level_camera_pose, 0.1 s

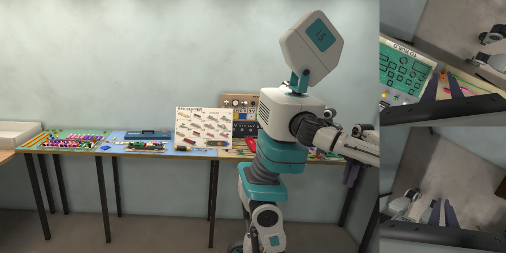R 738 613 929, 0 100 0, 25 0 -97, 12. L 845 671 1361, 0 100 0, -85 0 -53, 30. Base. Camera 712, 1 35 94, 100 -2 0
R684653482500600500525500403012 L711668590500600500415500447030 B500500500

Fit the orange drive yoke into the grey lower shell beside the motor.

L711671590500600500415501447030
